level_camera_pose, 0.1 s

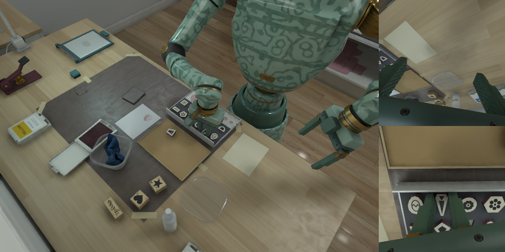R 68 731 531, 0 100 -1, -87 0 50, 21. L 344 576 366, -41 91 -2, 5 0 -100, 100. Base. Camera 753, 2 80 60, 100 -2 0
R517683383500600499413500550021 L586644342459591498505500400100 B500500500

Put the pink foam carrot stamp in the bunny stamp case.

R517682383500600499413500549031
